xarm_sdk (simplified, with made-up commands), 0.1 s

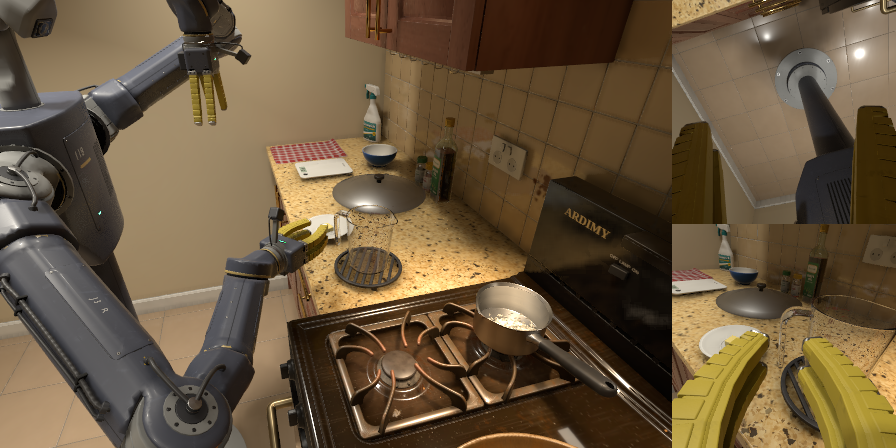R 553 -88 140, 73 68 -8, 68 -73 0, 28. L 354 91 385, 0 0 -100, -19 -98 0, 110. Camera 392 -870 623, 23 83 -50, 96 -27 -2
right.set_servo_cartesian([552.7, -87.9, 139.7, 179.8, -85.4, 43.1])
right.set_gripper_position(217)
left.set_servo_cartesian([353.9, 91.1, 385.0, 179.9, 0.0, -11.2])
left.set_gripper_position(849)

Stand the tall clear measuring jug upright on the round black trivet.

finish()
